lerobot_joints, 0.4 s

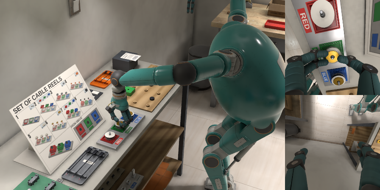R joints -61 99 115 97 110 -115 -75, 334 -508 275, 0 0 -100, 0 100 0, 126, tips 0 -75 146, 12 74 147, -12 74 147. L joints 122 96 -110 91 -74 71 -11, 505 470 35, 1 1 -100, 89 -45 0, 20, tips 0 20 130, 12 -17 131, -12 -17 130. Torso joints 375. Base. Camera 58 1808 1058, 21 -82 -53, -97 -25 0
{"right_j1.pos": -60.8, "right_j2.pos": 98.6, "right_j3.pos": 115.1, "right_j4.pos": 97.1, "right_j5.pos": 110.1, "right_j6.pos": -114.9, "right_j7.pos": -75.4, "right_grip.pos": 100, "right_thumb_x.pos": 0.0, "right_thumb_y.pos": -74.9, "right_thumb_z.pos": 145.6, "right_index_x.pos": 11.5, "right_index_y.pos": 73.6, "right_index_z.pos": 146.7, "right_middle_x.pos": -11.5, "right_middle_y.pos": 73.6, "right_middle_z.pos": 146.7, "left_j1.pos": 122.5, "left_j2.pos": 95.5, "left_j3.pos": -110.4, "left_j4.pos": 90.9, "left_j5.pos": -74.0, "left_j6.pos": 70.8, "left_j7.pos": -11.1, "left_grip.pos": 16, "left_thumb_x.pos": 0.0, "left_thumb_y.pos": 19.8, "left_thumb_z.pos": 129.7, "left_index_x.pos": 11.5, "left_index_y.pos": -17.2, "left_index_z.pos": 130.8, "left_middle_x.pos": -11.5, "left_middle_y.pos": -16.7, "left_middle_z.pos": 130.4, "t1.pos": 375.4, "forward.pos": 0.0, "left.pos": 0.0, "turn_left.pos": 0.0}

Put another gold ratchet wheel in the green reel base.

{"right_j1.pos": -60.8, "right_j2.pos": 98.6, "right_j3.pos": 115.1, "right_j4.pos": 97.1, "right_j5.pos": 110.1, "right_j6.pos": -114.9, "right_j7.pos": -75.4, "right_grip.pos": 100, "right_thumb_x.pos": 0.0, "right_thumb_y.pos": -74.9, "right_thumb_z.pos": 145.6, "right_index_x.pos": 11.5, "right_index_y.pos": 73.6, "right_index_z.pos": 146.8, "right_middle_x.pos": -11.5, "right_middle_y.pos": 73.6, "right_middle_z.pos": 146.8, "left_j1.pos": 122.4, "left_j2.pos": 95.5, "left_j3.pos": -110.4, "left_j4.pos": 90.9, "left_j5.pos": -74.0, "left_j6.pos": 70.8, "left_j7.pos": -11.2, "left_grip.pos": 24, "left_thumb_x.pos": 0.0, "left_thumb_y.pos": 24.4, "left_thumb_z.pos": 129.7, "left_index_x.pos": 11.5, "left_index_y.pos": -21.7, "left_index_z.pos": 130.8, "left_middle_x.pos": -11.5, "left_middle_y.pos": -21.2, "left_middle_z.pos": 130.4, "t1.pos": 375.4, "forward.pos": -0.1, "left.pos": 0.1, "turn_left.pos": 0.0}
